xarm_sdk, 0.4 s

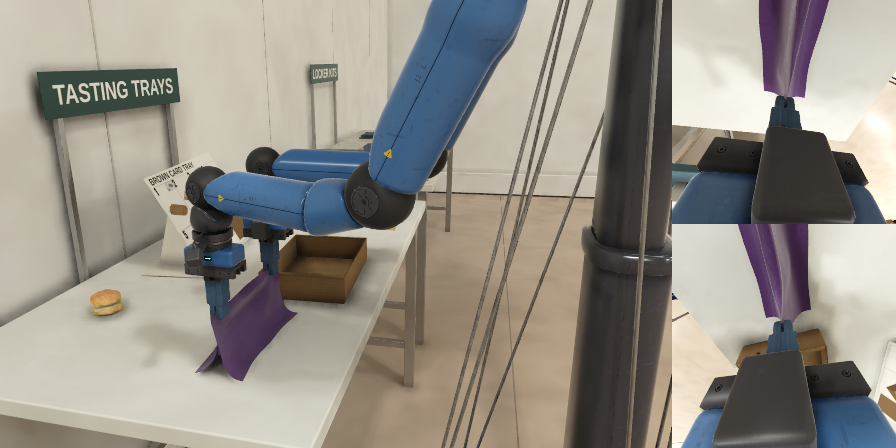R 537 -115 113, 0 0 -100, 100 -3 0, 2. L 542 103 113, 0 0 -100, -100 3 0, 2. Base. Camera 76 893 531, 28 -92 -28, -96 -29 -2
right.set_servo_cartesian([537.3, -115.2, 112.7, -179.9, -0.1, 88.1])
right.set_gripper_position(18)
left.set_servo_cartesian([542.3, 102.9, 112.8, -180.0, 0.3, -91.5])
left.set_gripper_position(18)
base.move(0.0, 0.0, 0.0)

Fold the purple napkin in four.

right.set_servo_cartesian([560.7, -115.9, 141.7, -179.8, 0.0, 88.1])
right.set_gripper_position(10)
left.set_servo_cartesian([565.9, 102.0, 142.6, -180.0, 0.3, -91.5])
left.set_gripper_position(5)
base.move(0.0, 0.2, 0.0)
